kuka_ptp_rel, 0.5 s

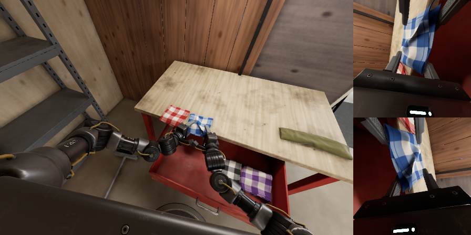R joints 13 14 -59 98 42 -34 -70, 564 -66 830, 93 18 -32, 33 -7 94, 54. L joints 50 22 -109 93 41 -40 -28, 581 16 830, 83 -46 -33, -33 7 -94, 54. Torso joints 767. Base. Camera 125 14 1458, 63 12 -77, 18 -98 0

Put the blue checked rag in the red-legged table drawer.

R: PTP_REL {A1 -0.35, A2 0.07, A3 -0.05, A4 1.86, A5 0.95, A6 -1.02, A7 -1.53}
R: GRIP(44.7)
L: PTP_REL {A1 0.05, A2 0.63, A3 0.04, A4 2.48, A5 1.07, A6 -1.31, A7 -1.74}
L: GRIP(44.7)
